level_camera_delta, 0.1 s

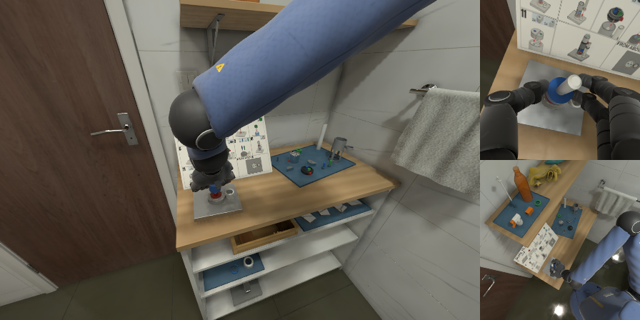R -94 359 451, -12 77 63, 89 -19 41, 38, tips 0 -28 176, 15 37 178, -15 27 179. Base. Head 16 31. Camera 461, 0 51 86, 100 0 0

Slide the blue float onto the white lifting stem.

R500500500500500500485t500511497i500500500m500483494 B500500500
